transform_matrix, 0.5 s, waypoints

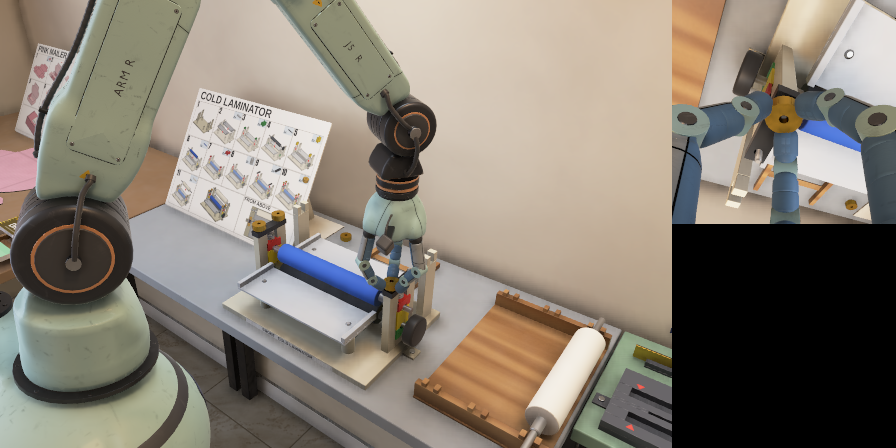R 338 -194 152, 0 0 -100, 8 100 0, 19, tips 0 -17 147, 15 8 146, -15 10 147. Base. Camera -254 -571 644, 67 55 -49, 63 -77 0
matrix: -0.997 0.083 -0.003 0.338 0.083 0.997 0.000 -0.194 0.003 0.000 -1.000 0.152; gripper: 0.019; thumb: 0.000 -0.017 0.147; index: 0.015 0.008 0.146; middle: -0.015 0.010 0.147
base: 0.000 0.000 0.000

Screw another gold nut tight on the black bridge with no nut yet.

matrix: -0.294 0.956 0.000 0.338 0.956 0.294 0.000 -0.194 0.000 0.000 -1.000 0.152; gripper: 0.004; thumb: 0.000 -0.002 0.139; index: -0.003 -0.002 0.135; middle: 0.003 -0.002 0.135
